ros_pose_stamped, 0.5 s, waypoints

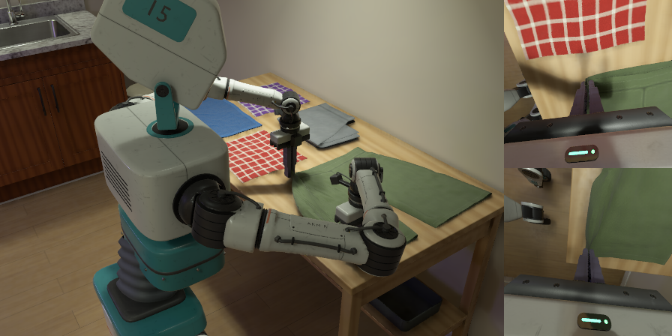R 476 -189 852, 0 0 -100, 100 2 0, 2. L 576 254 837, 1 -1 -100, 100 2 1, 6. Base. Camera -295 -944 1771, 44 73 -53, 85 -53 -2
right_pose: {position: {x: 0.4763, y: -0.1889, z: 0.8518}, orientation: {x: 0.700, y: 0.714, z: 0.001, w: 0.001}}
right_gripper: {position: 0.0024}
left_pose: {position: {x: 0.5760, y: 0.2537, z: 0.8365}, orientation: {x: 0.701, y: 0.713, z: 0.000, w: 0.004}}
left_gripper: {position: 0.0062}
base: {forward: 0.0000, left: 0.0000, turn_left: 0.000}

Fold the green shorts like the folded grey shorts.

right_pose: {position: {x: 0.4601, y: -0.1892, z: 0.8900}, orientation: {x: 0.700, y: 0.714, z: 0.000, w: 0.000}}
right_gripper: {position: 0.0019}
left_pose: {position: {x: 0.5563, y: 0.2541, z: 0.8578}, orientation: {x: 0.701, y: 0.713, z: -0.001, w: 0.003}}
left_gripper: {position: 0.0005}
